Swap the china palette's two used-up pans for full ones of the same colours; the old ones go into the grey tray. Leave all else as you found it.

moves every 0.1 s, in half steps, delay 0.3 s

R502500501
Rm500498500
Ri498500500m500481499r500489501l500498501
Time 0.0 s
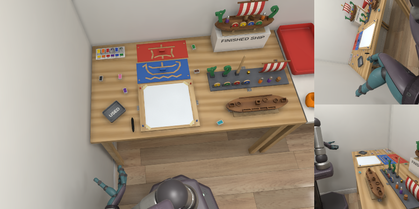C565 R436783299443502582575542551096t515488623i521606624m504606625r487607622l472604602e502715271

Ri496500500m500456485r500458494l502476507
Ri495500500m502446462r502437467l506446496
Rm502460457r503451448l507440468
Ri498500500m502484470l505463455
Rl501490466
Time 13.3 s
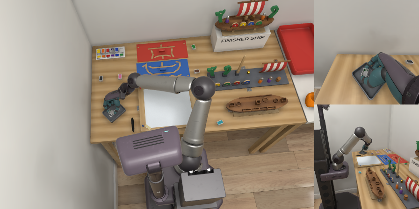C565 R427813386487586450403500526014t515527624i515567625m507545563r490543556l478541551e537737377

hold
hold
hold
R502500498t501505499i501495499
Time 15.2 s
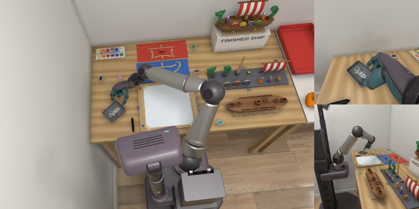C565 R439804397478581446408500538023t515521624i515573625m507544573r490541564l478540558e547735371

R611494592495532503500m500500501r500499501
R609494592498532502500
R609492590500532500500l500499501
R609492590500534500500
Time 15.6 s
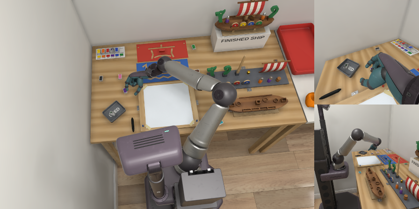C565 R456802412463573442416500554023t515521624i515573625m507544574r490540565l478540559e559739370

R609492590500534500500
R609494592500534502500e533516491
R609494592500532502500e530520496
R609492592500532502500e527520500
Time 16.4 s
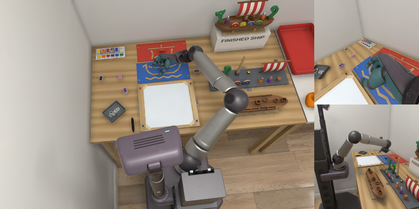C565 R490800443443571458441500580023t515521624i515573625m507544574r490540566l479539560e570742365

R605492589504534491500
R603490589509532479500
R601488588512532466500
R597486587514532454500
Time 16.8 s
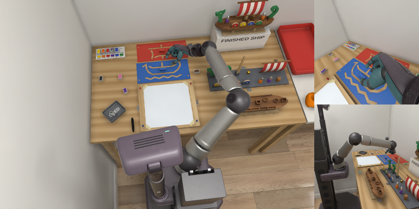C565 R507799458436571469456500590023t515521624i515573625m507544574r490540566l479539560e573745366

R589486579512530454500
R577488570509528459500
R563490557507522469500
R551492546505518479500
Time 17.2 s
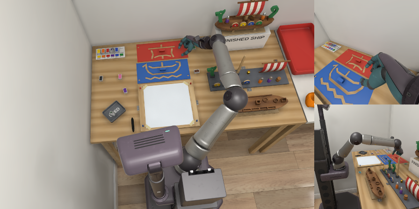C565 R523798473444581484473500596023t515521624i515573625m507544574r490540566l479539560e569744368

R538494533503512486500
R526496522501508494500
hold
R507498504
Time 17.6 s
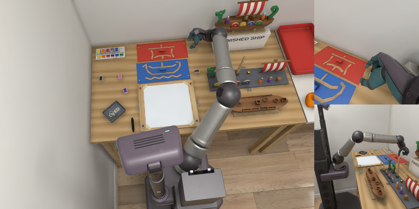C565 R535797484459591494486500599023t515521624i515573625m507544574r490540566l479539560e562743372

hold
hold
hold
hold
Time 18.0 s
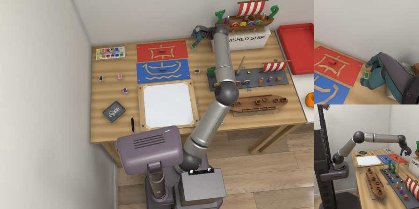C565 R539797487461592496490500599023t515521624i515573625m507544574r490540566l479539560e562744373

hold
R497500497
hold
hold
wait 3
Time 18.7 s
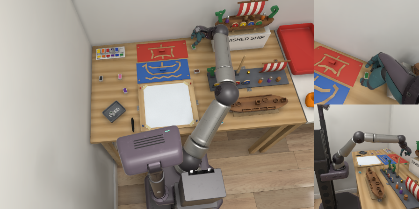C565 R539797487461592496490500599023t515521624i515573625m507544574r490540566l479539560e562744373

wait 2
R505530513500496500500
R512564527500490500500
R518594541500484500500
R519598541500482500500
R514580530
R509554514
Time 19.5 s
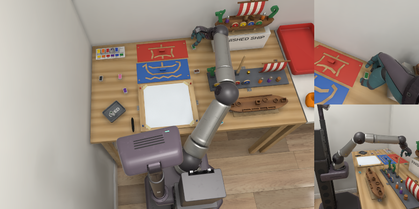C565 R539801488461592495488500599023t515521624i515573625m507544574r490540566l479539560e562747376

R501534504
R500524500
R500520498
R500514498
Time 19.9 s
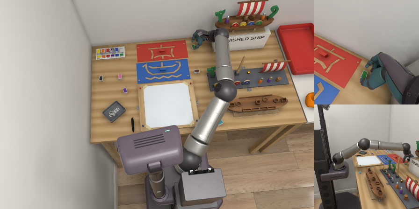C565 R542814494461592492480501598023t515521624i515573625m507544574r490540566l479539560e564758384

hold
R498502498
hold
hold
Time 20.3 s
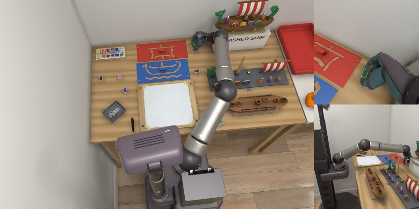C565 R542818494462592492480500598023t515521624i515573625m507544574r490540566l479539560e565760384

hold
R498500498t500505500i500496500
hold
R500502498i500496500
R500500498t500504500i500496500
Rt500502500m500500499l500500499
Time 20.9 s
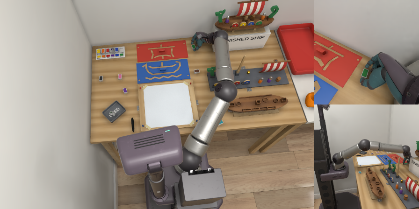C565 R542819494462592492480500598021t515522624i515572625m507544574r490540566l479539560e565760384

R500496498t500506499i500493499m500500498r500501498l500501498
R498488498t500510497i501489497m500500497r500500497l501500497
R499474496i501490497m500500497r500500497l501501497
R496454489t501512497i502489497m500500497r500500497
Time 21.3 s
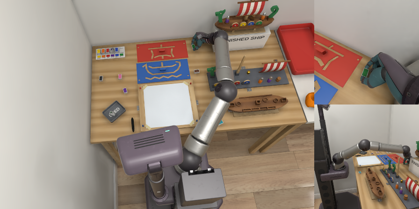C565 R542819494462592492480500598015t515526624i515569626m507544574r490540566l479539560e565760384

R495434476m500500497r500500497l501500498
R492410461m500500497r500500497l500500498
R487396450m500500497r500500497l500500498
R461410454498500508500e497448458
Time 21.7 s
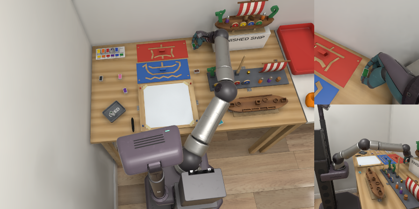C565 R542815493462592492480500598014t515527624i516567625m507544570r490540562l479540556e565758384

R432438466496500520500m500500497r500501497l500501498
R403472486492502537500
R386494497491504551500m500500497l500501498
R374506503491504551500m500501498r499501499
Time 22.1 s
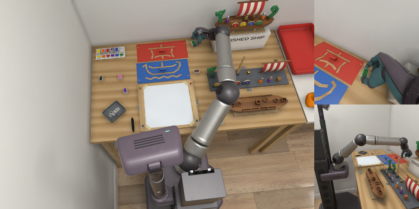C565 R538800487460591492480500598014t515527624i516567625m507544567r491540559l479540554e564749377

R368510505493504541500
R361508506
R357508505497504512500r500502499l500501499
R356506505
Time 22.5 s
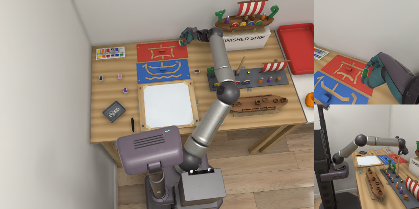C565 R520799486439578489482500598014t515527624i516567625m507545563r490541556l478541551e565750377

R358508503500504502500
R359508506502504500500
R359508506502504500500
R357506505502504500500
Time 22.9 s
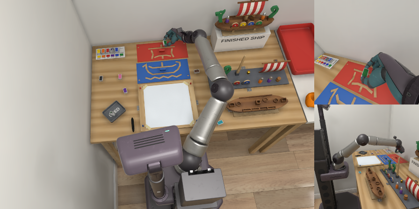C565 R497800487433573488483501599014t515527624i516567625m507545563r490543556l478542551e559750381

R357506505500504498500
R358506503501506494500
R357506505503504486500
R356506505505504468500
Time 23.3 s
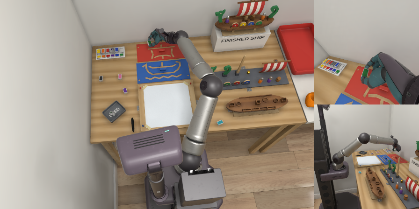C565 R474802489432573490485500599014t515527624i516567625m507545563r490543556l478542551e548749385

R358506503507504452500
R370512502507504448500
R391522500508504457500
R422534501505504470500t502512498
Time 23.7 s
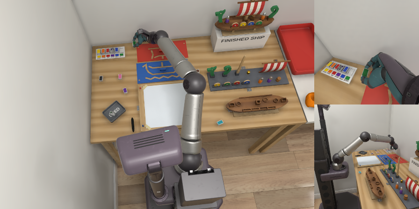C565 R452804490440579492487501599014t515527624i516567625m507545563r490543556l478542551e530748388

R449540501
R473536500502502492500
R488528499
hold
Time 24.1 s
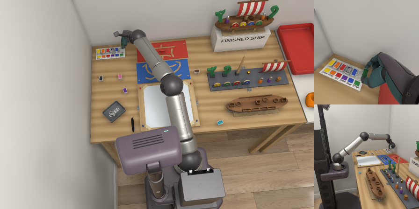C565 R436807490458591495489501599014t515527624i516567625m507545563r490543556l478542551e506751388

R500508498
hold
hold
hold
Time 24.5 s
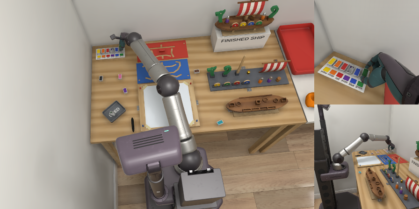C565 R433813491461592496490500599014t516527625i516567625m507545563r490543556l478542551e501754389

hold
hold
hold
R504496499
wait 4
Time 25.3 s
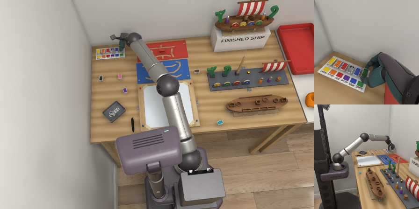C565 R433813491461592496490500599014t516527625i516567625m507545563r490543556l478542551e501754389

hold
R501508496
R499518496
R499522496
R500520498
R502516498
R502512498
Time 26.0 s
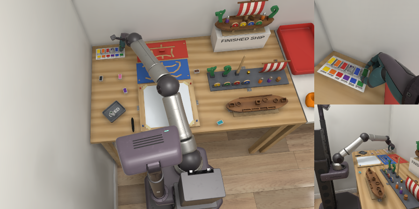C565 R433814491461592496490500599014t516527625i516567625m507545563r490543556l478542551e501754389

R502508498
hold
hold
hold
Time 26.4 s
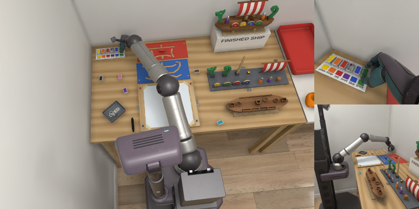C565 R433817491461592496490500599014t516527625i516567625m507545563r490543556l478542551e501755389

hold
Rt500506499i500495499
Rt499500500i500499500
Rt500498500i500502500
R502494498t500496500i500504500
R502484498t500494500i500506500m500499503r500499502l500499501
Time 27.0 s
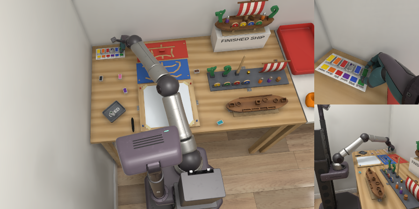C565 R433818491461592496490500599015t516526625i516568625m507545563r490543556l478542551e501755389

R497472497502500502500m500499507r500496504l501497503
R477468491499500512500t499497500i499501500m500498507r500499505l500498504
R454470484499500524500m499500506r500499503l500500505
R445476482497500530500m499500504r500501505l501499505
R445480482497500530500m500500503l501499504
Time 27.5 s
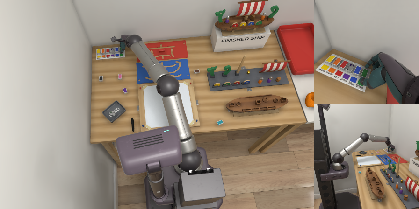C565 R433817491461592496490500599022t516522625i516573625m507544565r490542557l478541551e501754389

R458486487497500522500t500501500m500500502
R470490489498500516500r500500502l500500501
R483494494500500510500l500500501
Rr500499501
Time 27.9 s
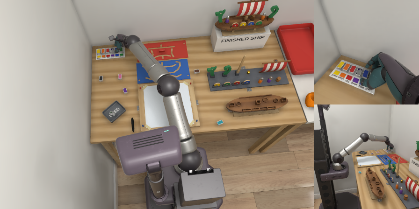C565 R425812488449586495490500599023t515520625i515573625m506543573r490541563l479539558e502754389

Rr500499501
hold
hold
hold
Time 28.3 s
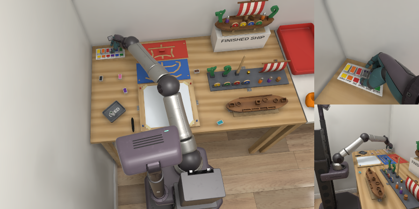C565 R420811487443582494490500599023t515521625i515573625m506543574r490541565l478539559e502754389

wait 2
R501512506
R501526515
R499532514
R500530508
R502520502
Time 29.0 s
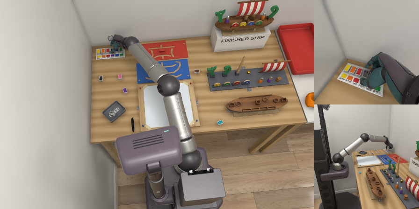C565 R420811487443582494490500599023t515521625i515573625m506543574r490540566l478539560e502755389

R502514498
hold
hold
hold
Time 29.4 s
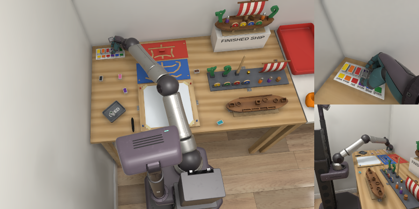C565 R420816489443582494490500599023t515521625i515573625m506543574r490540566l478539560e501758392

hold
R502500498t500506500i500495500
hold
Rt500506500i500495500
Rt500503499
Rt500507498i501494499m500500499r500500499l500500499
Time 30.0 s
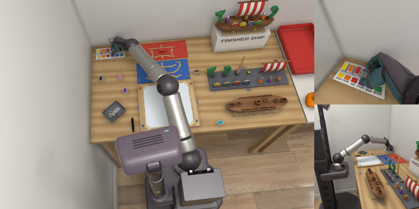C565 R420818489443582494490500599021t515522625i515572625m506543574r490540566l478539560e501759392

Rt500511497i501490497m500500497r500500497l501500497
R502488498t500511497i501489497
R502474498i501489497m500500497r500500497l501501497
R502452492500498500500m500500497r500500497l501501497
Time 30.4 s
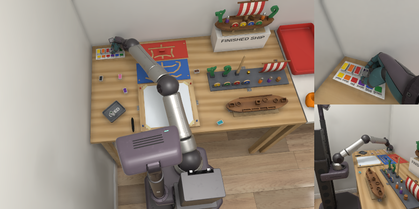C565 R420818489443582494490500599014t515527624i515569626m506543573r490540566l478539559e501759392

R504438482500494502500t501511498m500500497r500500497
R510434453498482510500m500500497r500500497l500500498e553464491
R517438424496472520500e594456494
R522458394493460529500m500500497r500501497l500500498
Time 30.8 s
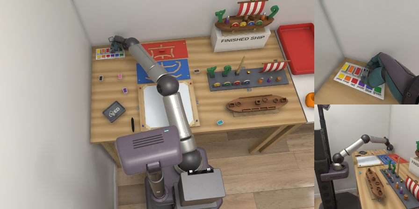C565 R420816490443582494490500599013t515527624i515567625m506543570r490540562l479540556e501758391

R521474378491454533500
R519488367492452527500
R518492365494450517500t501511497m500501498r499501499l500501499
R518492363498450508500
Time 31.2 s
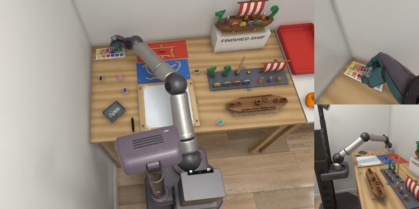C565 R422806480438577485478501598013t515527624i515567625m506543566r491540559l479540553e513751390

R518494365500448502500
R518496365500448500500m500501499r500501499l500501499
R518498365502450498500
R518498363502450498500
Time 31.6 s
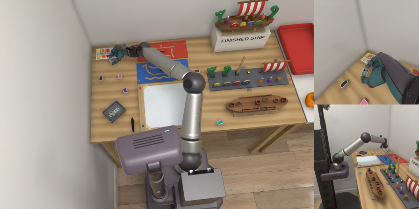C565 R424804461435569468456500590013t515527624i515567625m506544564r490541557l479540552e531750390

R518498363502450498500
R516498362502450498500
R516498364505450497500
R516496362514450491500
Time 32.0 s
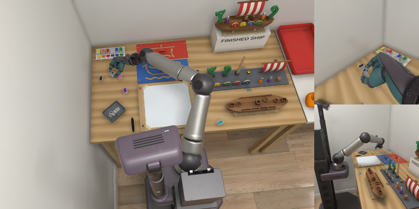C565 R427804439446570453434500575014t515527624i515567625m506545562r490542556l478542551e540748387

R516496364526450485500e504462464
R514500374533456483500e499456459
R512508390530462486500e496460462
R510520416523470491500e497476477
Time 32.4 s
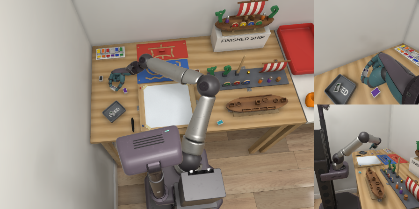C565 R430804417461572442416499555014t515527624i515567625m506545562r490542556l478542551e544746384

R508528438513478495500
R504528462507486497500
R503522478
R502514490
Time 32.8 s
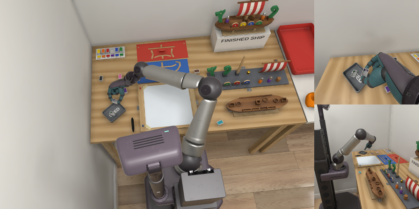C565 R433805397483584449405500532014t515527624i515567625m506545562r490542556l478542551e544740378

hold
hold
hold
hold
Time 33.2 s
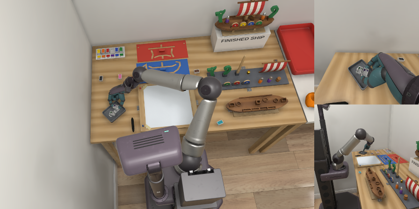C565 R433809392487586450403500526014t515527624i515567625m506545562r490542556l478542551e544740378

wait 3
R500510498
R500522498500498500500
R500532498
R500536500
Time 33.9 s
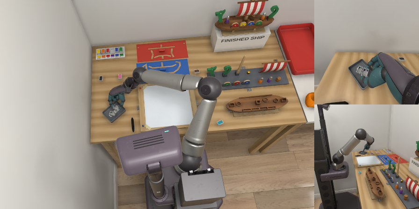C565 R433810392487586450403500526014t515527624i515567625m506545562r490542556l478542551e544740378

R502532500
R502526498
hold
hold
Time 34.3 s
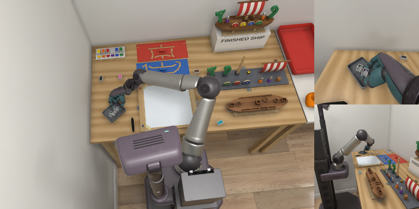C565 R433815392487585450403500525014t515527624i515567625m506545562r490542556l478542551e544742380

hold
hold
hold
hold
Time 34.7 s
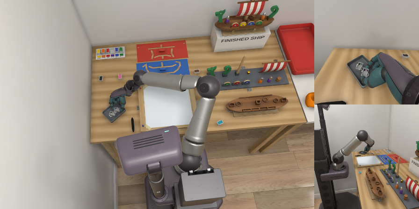C565 R433818392487586450403500525014t515527624i515567625m506545562r490542556l478542551e544744382

R500500498t500505499i501495499
Rt500499500i500499500
R500498498t500498500i500502500
R502492498t500496500i500504500
R502484498t500496500i500505500
R502474500t500496500i500503500m500499502r500499501l500499501
R505464505500506502500m500499506r500497503
R507460514498516502500r500499506l501498505
R516464528491532504500m500500506r500499505l501499504
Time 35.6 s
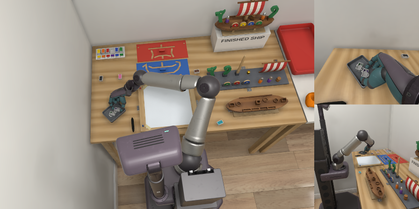C565 R433817392487586450403500525020t515523624i515572625m506545562r490542556l478542551e544743382

R522474540487546505500m500500506
R528486551486556507500m500500502r500500502l500500502
R531492556490562506500m500500502r500500502
R531496556495566505500m500500502r500500502l500500502
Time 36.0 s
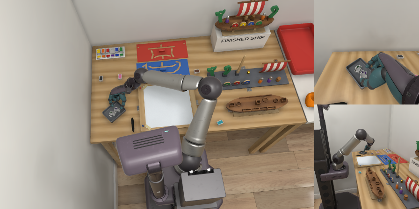C565 R434812394483585450405500532023t515521624i515573625m506544569r490540561l479540555e545740378

R531498556497566503500r500500502l500500502
R531498556498566502500r500500502
R529500556498564502500m500500501l500500501
R526502549500560498500l501500501
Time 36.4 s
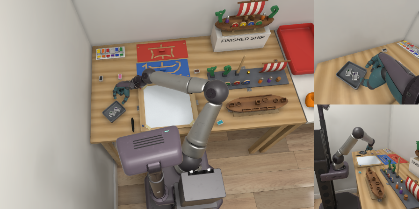C565 R437810403464581453420500560023t515521624i515573625m506544573r490540564l478540557e550736371

R521504542503552497500
R517504535505544495500
R514506528503534495500
R510506519503524497500
